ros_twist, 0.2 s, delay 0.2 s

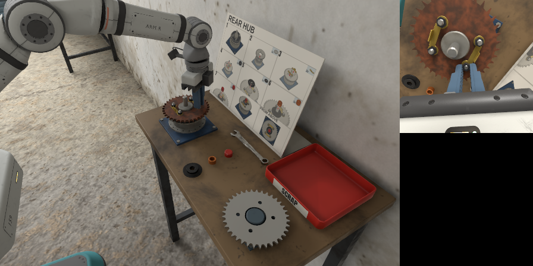R 742 108 98, -1 0 -100, 77 63 -1, 12. Base. Camera 498 -594 605, 25 72 -65, 93 -36 -4

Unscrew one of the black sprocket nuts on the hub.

twist: {linear: {x: 0.002, y: 0.002, z: 0.000}, angular: {x: -0.01, y: 0.02, z: 0.01}}
gripper: {position: 0.009}
cmd_vel: {linear: {x: 0.000, y: 0.000}, angular: {z: 0.00}}
